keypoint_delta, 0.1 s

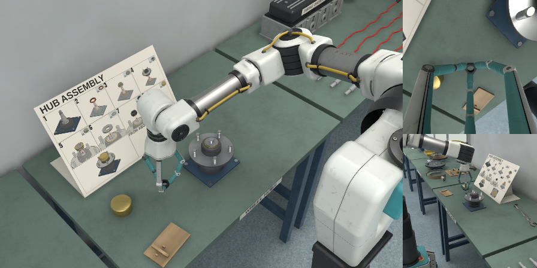R -109 981 753, -1 100 0, 82 1 -57, 18, tips 0 -14 198, 14 9 199, -13 8 199. Base. Camera 1043, 0 72 70, 100 0 0

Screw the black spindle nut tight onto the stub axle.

R540456536494500497511500502t500524490i467480483m533480482 B500500500
